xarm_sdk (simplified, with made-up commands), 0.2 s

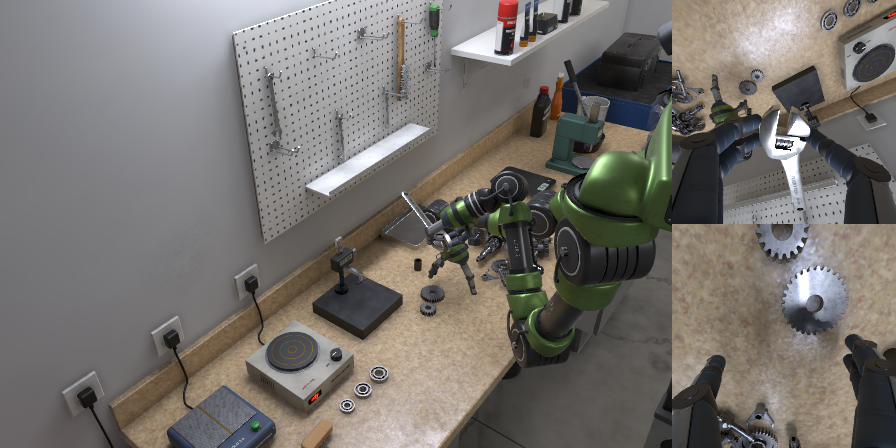R 600 -221 45, 0 0 -100, 100 0 0, 126, tips 0 -75 146, 12 74 147, -12 74 147. L 511 7 373, 49 -9 -87, 50 84 19, 46, tips 0 32 144, 12 -32 146, -12 -31 146. Camera -128 1085 1254, 57 -61 -55, -76 -65 -5
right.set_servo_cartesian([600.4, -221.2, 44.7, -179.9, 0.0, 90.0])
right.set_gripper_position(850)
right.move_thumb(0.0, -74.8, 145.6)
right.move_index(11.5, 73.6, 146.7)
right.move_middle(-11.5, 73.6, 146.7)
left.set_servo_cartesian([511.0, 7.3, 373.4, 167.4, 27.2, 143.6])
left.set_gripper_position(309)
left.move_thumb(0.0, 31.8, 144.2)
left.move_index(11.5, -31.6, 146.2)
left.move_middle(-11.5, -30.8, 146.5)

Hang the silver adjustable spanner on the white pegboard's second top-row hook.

right.set_servo_cartesian([600.3, -221.2, 44.7, -179.9, 0.0, 90.0])
left.set_servo_cartesian([550.0, 0.2, 435.6, 165.7, 32.0, 145.8])
left.set_gripper_position(210)
left.move_thumb(0.0, 5.2, 135.2)
left.move_index(11.5, -9.5, 140.0)
left.move_middle(-11.5, -8.5, 139.8)
